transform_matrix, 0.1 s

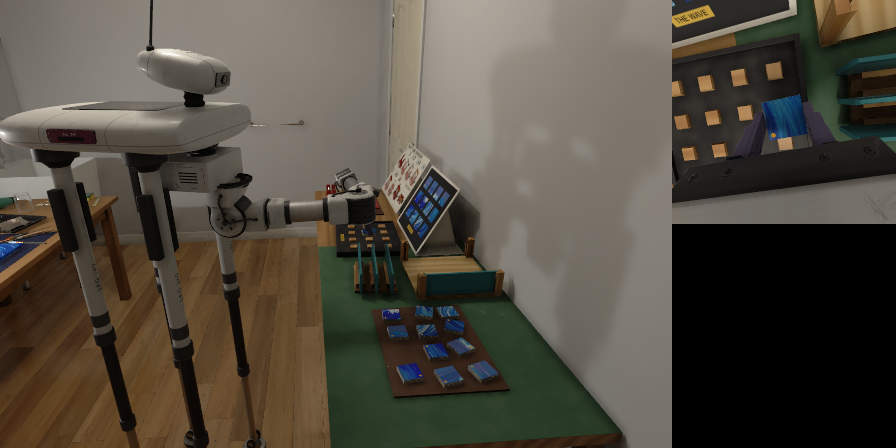R 567 450 100, 38 11 -92, 30 -95 0, 49. Base. Camera 781 -1005 725, -21 90 -38, 97 22 -2
matrix: 0.877 0.299 0.376 0.567 0.276 -0.954 0.114 0.450 0.393 0.004 -0.920 0.100; gripper: 0.049
base: 0.000 0.000 0.000

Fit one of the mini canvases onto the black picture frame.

matrix: 0.891 0.249 0.380 0.565 0.225 -0.969 0.106 0.458 0.395 -0.009 -0.919 0.077; gripper: 0.039
